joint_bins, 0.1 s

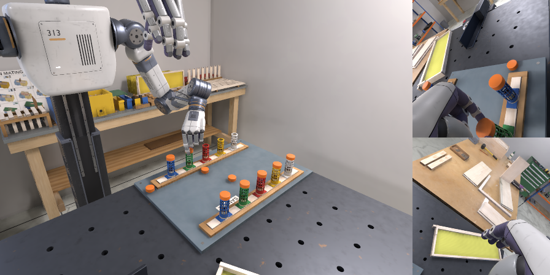R joints 112 10 -88 73 -104 85 -116, 633 30 1337, 0 0 -100, 100 0 0, 96, tips 15 -12 123, 21 106 124, 4 106 125, -13 107 122, -28 104 102. L joints -7 27 8 123 55 -85 -36, 408 247 963, 2 -2 -100, -64 77 -3, 9, tips 15 -32 123, 15 -67 125, 7 -45 63, -10 -43 56, -22 -42 51. Torso joints 833. Base. Camera 1039 -214 1378, -69 59 -43, 65 76 1

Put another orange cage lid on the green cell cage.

128 128 128 128 128 128 128 255 128 128 128 128 128 128 128 128 128 128 128 128 128 128 128 128 128 128 128 128 128 128 0 126 144 136 124 110 137 128 128 128 128 128 128 128 128 128 128 128 128 128
